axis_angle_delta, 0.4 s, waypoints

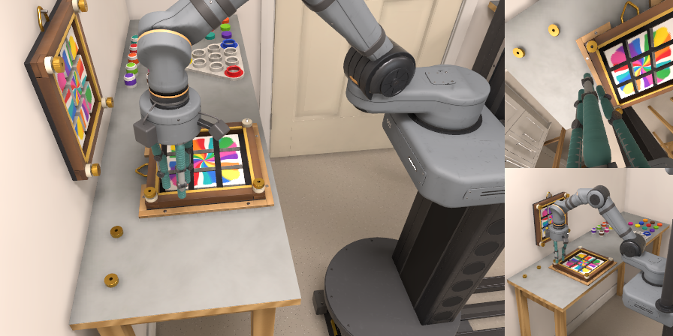R 618 75 106, 5 0 -100, 29 -96 1, 31. Camera 544 667 700, -9 -72 -69, -99 12 0

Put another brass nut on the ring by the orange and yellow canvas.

position: 7.6 1.8 0.0; rotation: -0.06 -0.04 1.00 44.4
